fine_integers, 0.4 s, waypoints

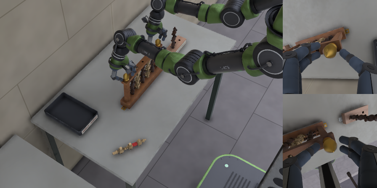R 693 -137 222, -5 -27 -96, -19 -94 27, 41, tips 0 -30 145, 12 28 146, -12 28 146. L 691 143 223, -11 -25 -96, 40 88 -28, 40, tips 0 29 145, 12 -28 146, -12 -28 146. Base. Camera 9 1022 1481, 35 -52 -78, -83 -56 0
69305,-13673,22208,28513,-2866,-391,4080,0,-2982,14520,1152,2783,14631,-1151,2834,14640,69107,14349,22312,-6429,-29862,4210,4033,0,2949,14480,1152,-2826,14601,-1151,-2763,14601,0,0,0

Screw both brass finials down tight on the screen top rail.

69078,-13699,22150,26111,12405,1697,4123,0,-3045,14516,1151,2854,14627,-1152,2916,14632,68931,14372,22331,10476,-30306,4153,4101,0,2954,14476,1151,-2844,14701,-1151,-2830,14701,13,20,4
